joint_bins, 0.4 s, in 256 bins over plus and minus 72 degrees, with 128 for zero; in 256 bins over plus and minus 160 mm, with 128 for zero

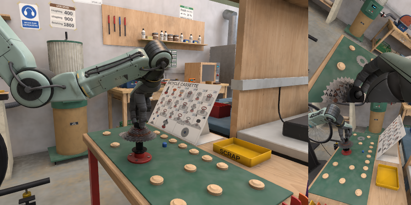R joints 7 27 84 40 -114 -86, 598 59 145, 0 0 -100, -9 100 0, 35, tips 19 30 149, 31 84 151, 8 83 150, -13 52 67. Torso joints 780. Base. Camera 456 -625 340, 27 95 -18, 96 -28 0

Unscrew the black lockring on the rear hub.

129 120 141 126 139 150 96 128 124 128 128 134 128 128 133 128 128 127 129 128 128 128 128
